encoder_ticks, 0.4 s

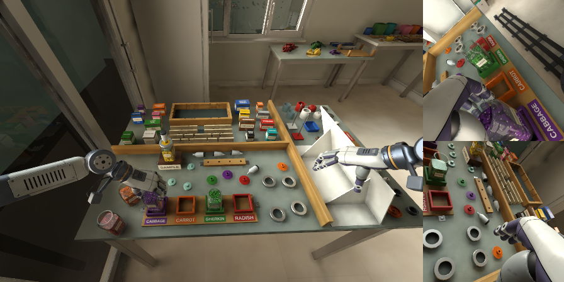R joints 52 101 -66 118 113 -44 -39, 400 -400 244, 0 0 -100, 71 71 0, 96, tips 15 -12 123, 21 106 124, 4 106 125, -13 107 122, -28 104 102. L joints 65 63 -91 108 105 -48 -61, 423 204 111, -1 0 -100, 2 100 0, 50, tips 15 -14 125, 22 -79 126, 4 -79 126, -13 -75 122, -27 -73 110. Torso joints 866. Base. Camera 130 -3 699, 70 -3 -72, -4 -100 0
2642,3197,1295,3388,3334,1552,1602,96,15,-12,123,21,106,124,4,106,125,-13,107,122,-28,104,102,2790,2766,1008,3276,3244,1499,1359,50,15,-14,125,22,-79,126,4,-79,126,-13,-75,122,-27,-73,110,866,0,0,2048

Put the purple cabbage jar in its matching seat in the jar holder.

2642,3198,1294,3388,3335,1553,1600,96,15,-12,123,21,106,124,4,106,125,-13,107,122,-28,104,102,2755,2745,1001,3242,3238,1527,1327,35,16,-40,119,21,-66,124,4,-68,123,-12,-72,121,-27,-74,110,866,0,0,2048
